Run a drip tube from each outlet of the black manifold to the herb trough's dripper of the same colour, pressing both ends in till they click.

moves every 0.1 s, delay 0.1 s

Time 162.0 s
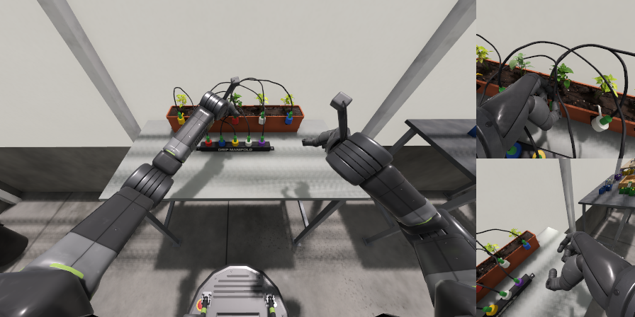C549 R557583341468564569591500542025t516519607i516574607m507543574r490540566l479539560e609597274 L499603406559573534550500413000t518462605i519449607m507455563r490457556l478458551e441592303 E500545

L499497499t500508501i499488500m500503507r500503506l501503505
L499497499t500512502i498484501m500501510r500502509l501502508
L499497499t500512502i498485501m500500508
Lt500506501m499499507r500500504
L499497498t500501500r500500502
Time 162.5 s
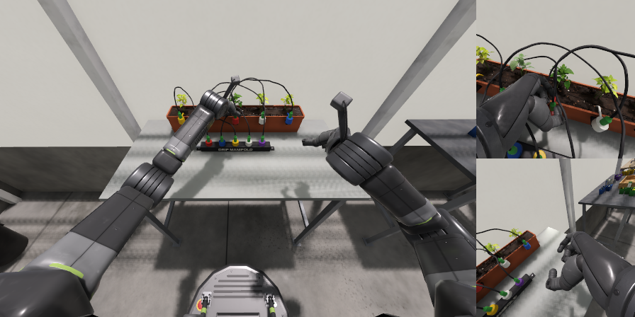C549 R558583341468564569591500542025t516519607i516574607m507543574r490540566l479539560e610597274 L499602406559573534550500414015t518474607i517431607m506457576r490460565l479461559e442591304 E500545

L496495496
L492490493i500501501
L489485490m500500499
L485478486501499500500i500502500m500500498
L481472481
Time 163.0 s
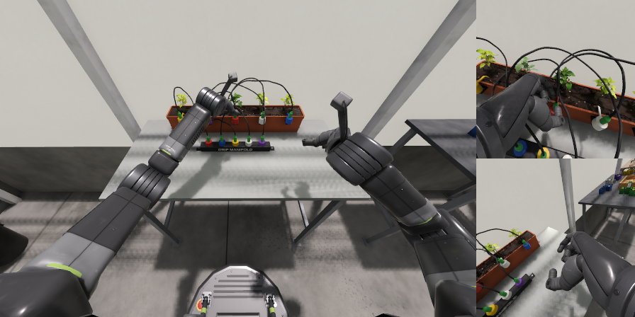C549 R558583341468564569591500542025t516519607i516574607m507543574r490540566l479539560e610597274 L495596402559573535551500414014t518473607i517432608m506456575r490460566l479461559e438592303 E500545

L477465477500497499500
L474460474500495499500
L472463469501492499500
L469471463502490499500e475505492
L467482457501488498500e473511487
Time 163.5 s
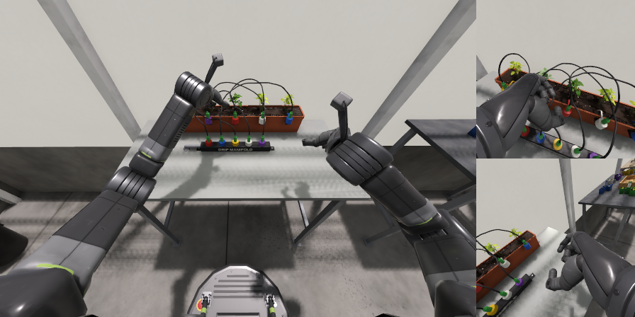C549 R558583341468564569591500542025t516519607i516574607m507543574r490540566l479539560e610597274 L482580388555571543561501420014t518473607i517432608m506456575r490460566l479461559e428593301 E500545

L466490454501487498500
L466496452501487498500
L466500451502487498500
L466502451502486498500
L467504452502486498500e478515478
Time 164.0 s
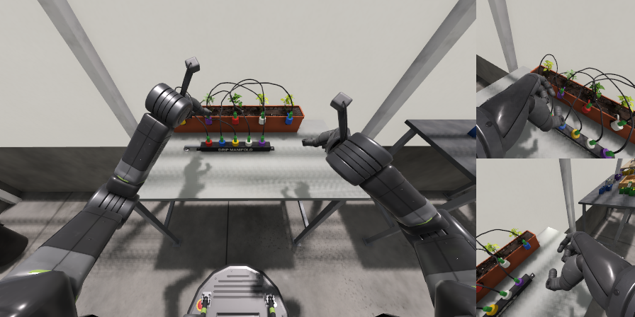C549 R558583341468564569591500542025t516519607i516574607m507543574r490540566l479539560e610597274 L467579368548568556575501434014t518473607i517432608m506456575r490460566l479461559e417602292 E500545

L467504452501486498500
L467505452501486498500
L469506454501487499500
L473506459501489499500
L479504467502491499500e468490485
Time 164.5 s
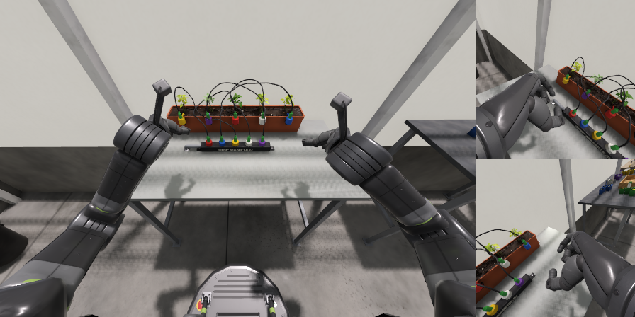C549 R558583341468564569591500542025t516519607i516574607m507543574r490540566l479539560e610597274 L451582346536565567588500453014t518473607i517432608m506456575r490460566l479461559e408608281 E500545

L484503476501493499500e449462493
L488502484500495500500e449454498
L492502492e471470499
hold
hold
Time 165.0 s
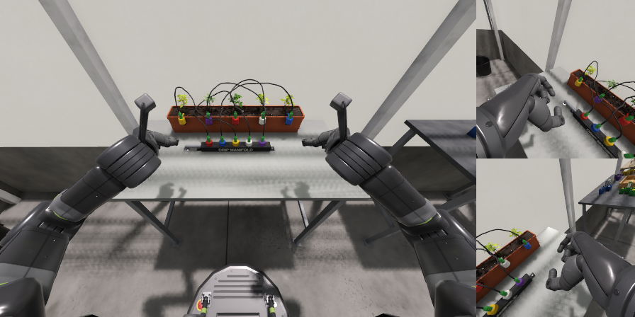C549 R558583341468564569591500542025t516519607i516574607m507543574r490540566l479539560e610597274 L447583341532564570591500458014t518473607i517432608m506456575r490460566l479461559e392595279 E500545

hold
hold
hold
hold
hold
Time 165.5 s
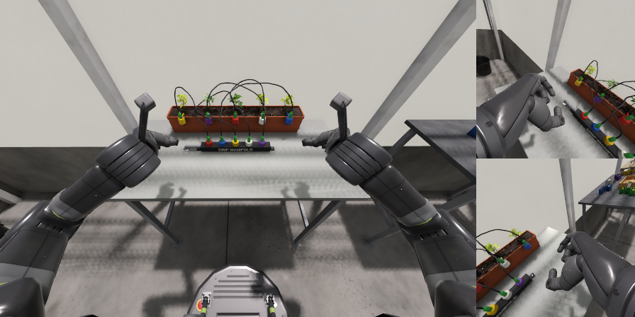C549 R558583341468564569591500542025t516519607i516574607m507543574r490540566l479539560e610597274 L447583341532564569591500458014t518473607i517432608m506456575r490460566l479461559e392595279 E500545

hold
hold
hold
hold
hold
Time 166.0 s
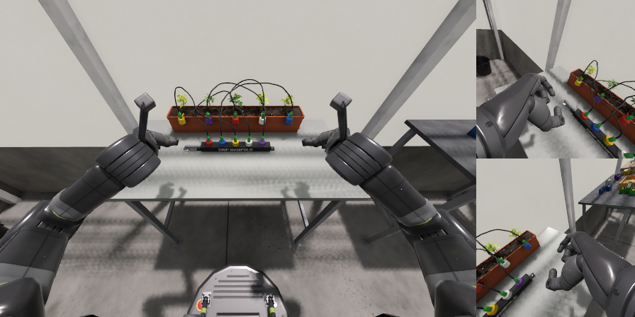C549 R558583341468564569591500542025t516519607i516574607m507543574r490540566l479539560e610597274 L447583341532564569591500458014t518473607i517432608m506456575r490460566l479461559e392595279 E500545

done
